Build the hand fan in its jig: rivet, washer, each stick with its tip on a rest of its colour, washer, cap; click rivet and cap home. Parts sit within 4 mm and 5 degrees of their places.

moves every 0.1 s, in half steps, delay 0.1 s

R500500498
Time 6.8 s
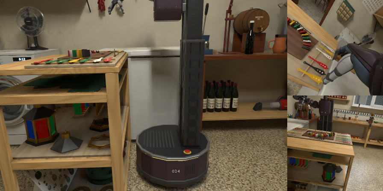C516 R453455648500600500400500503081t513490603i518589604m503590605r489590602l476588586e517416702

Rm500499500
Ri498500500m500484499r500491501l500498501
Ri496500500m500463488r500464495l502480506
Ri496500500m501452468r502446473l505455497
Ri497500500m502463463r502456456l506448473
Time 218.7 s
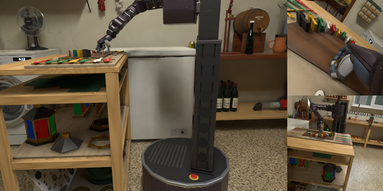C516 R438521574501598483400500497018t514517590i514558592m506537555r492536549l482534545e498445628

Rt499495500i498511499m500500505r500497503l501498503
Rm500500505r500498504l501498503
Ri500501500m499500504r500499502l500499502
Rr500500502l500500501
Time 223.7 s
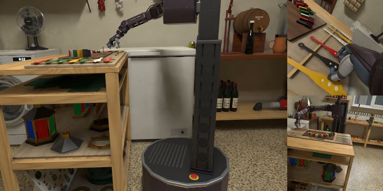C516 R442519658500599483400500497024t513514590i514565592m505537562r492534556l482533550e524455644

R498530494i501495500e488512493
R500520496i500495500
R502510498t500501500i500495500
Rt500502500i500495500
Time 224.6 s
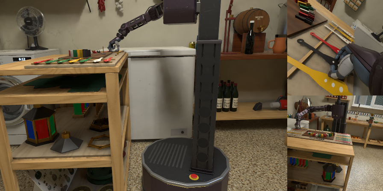C516 R442524658500599483400500498013t514520591i515554592m505537560r492534554l482533548e522457643

Rm500500497
Rr500500498l500500498
R500498498
R500490498
R502478498m500500498r500501499l500501499
R502464498
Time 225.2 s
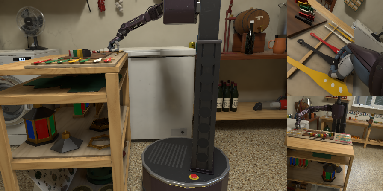C516 R442522658500599483400500498013t514520591i515554592m505537559r492534553l482533547e522456644

R502454496
R500450496
R502456498
R502472498
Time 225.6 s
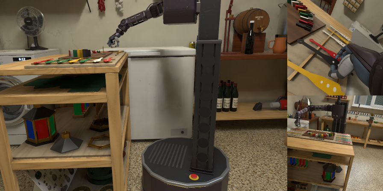C516 R442513658500599483400500498013t514520591i515554592m505537557r492534552l482534547e524452645

hold
hold
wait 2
R500490494
R499480486500498500500
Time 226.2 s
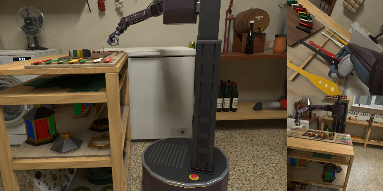C516 R442512658500599483400500498013t514520591i515554592m505537557r492534552l482534547e525451645

R492468464500494500500
R486462437500490500500
R476468399500484500500e490468499
R470478372500480500500e477470491
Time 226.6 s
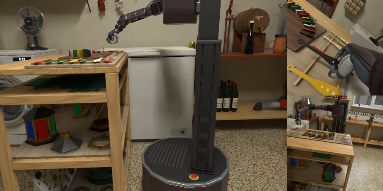C516 R439506647501599483400500492013t514520591i515554592m505537557r492534552l482534547e525446645

R465490354500476500500e461480484
R463496350500474500500e453486477
R463498352498474500500e446490471
R468500358498476500500e440490465
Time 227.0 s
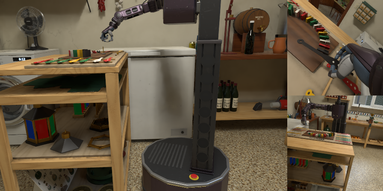C516 R433505623504599484403500477013t514520591i515554592m505537557r492534552l482534547e516443641

R473504379500480500500
R481508407500486500500
R489514445500492500500
R496514472
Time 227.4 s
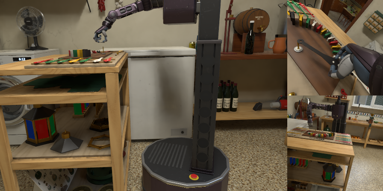C516 R429506601506598484406500466013t514520591i515554592m505537557r492534552l482534547e507442635

R499508490
hold
R500500498
hold
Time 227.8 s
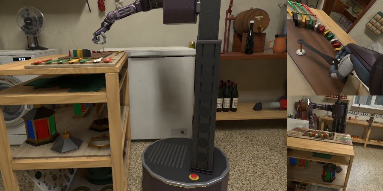C516 R428508600506598484406500465013t514520591i515554592m505537557r492534552l482534547e506443635

hold
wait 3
R502506498
R504512498500498502500
R502514498
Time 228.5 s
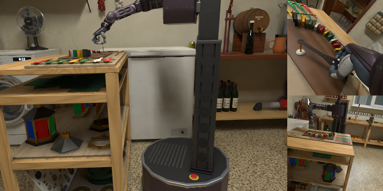C516 R428509600506598484406500465013t514520591i515554592m505537557r492534552l482534547e506444635

R502512498
R500514498
R502516498
R502512498
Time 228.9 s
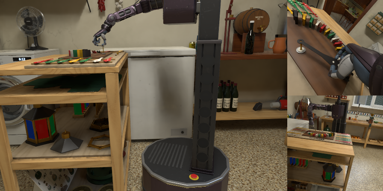C516 R428512600506598484407500464013t514520591i515554592m505537557r492534552l482534547e506446635

hold
hold
hold
hold
R500510496506502500500
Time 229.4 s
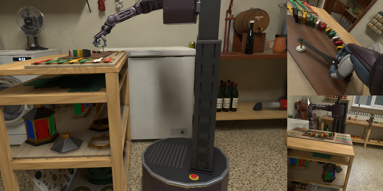C516 R428513600506598484407499464013t514520591i515554592m505537557r492534552l482534547e506446635

R500520496508502502500
R500530496508500502500
R502534498e492508492
R502528500e494510494
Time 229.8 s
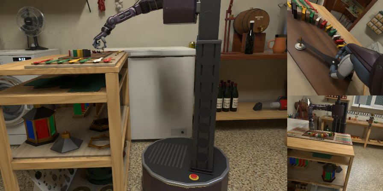C516 R428518600505599488406501465013t514520591i515554592m505537557r492534552l482534547e504447633

R502516498
R502508496
hold
hold
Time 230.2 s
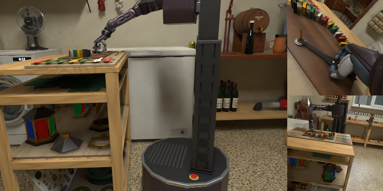C516 R428521600505599488406500465013t514520591i515554592m505537557r492534552l482534547e504448633

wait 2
Ri500499500
Rt499500500i500499500
Rt500498500i500502500
Rt500495501i500504500
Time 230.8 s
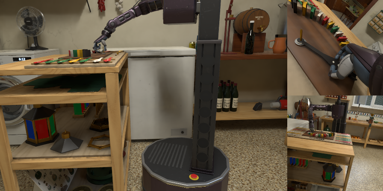C516 R428521600505599488406500465013t514520591i514555592m505537557r492534552l482534547e504448633

Rt499491500i498512499m500500501r500500501l500500501
Rt500495500i499510500m500500503r500500502
Rm500500504l500499502
Ri500501500r500500502l500499502
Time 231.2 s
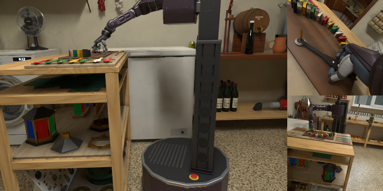C516 R428521600505599488406500465025t514513591i513566592m505536561r492534554l482533548e504448633

Rm500500502l500500501
Rl500500501
Rm500500501
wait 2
Rr500499501
R502494498
R502486498
R502472498
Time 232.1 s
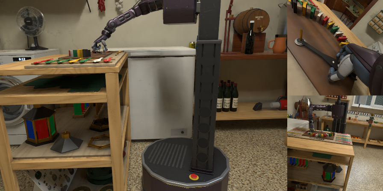C516 R428520600505599488406500465025t514513591i513565592m505536562r492533556l482533550e504447633

R500458498
R500446498
R502442498
R502448498
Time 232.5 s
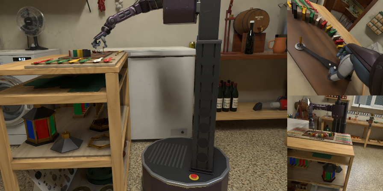C516 R428512600505599488406500465025t514513591i513565592m505536562r492533556l482533550e506443634

R502462498
R500478496
hold
R500496498
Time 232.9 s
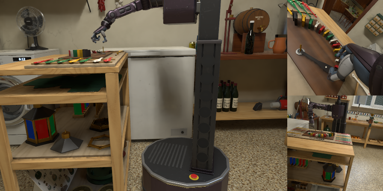C516 R428506600505599488406500465025t514513591i513565592m505536562r492533556l482533550e506440635

R502498498
hold
hold
B500500505
B501499513
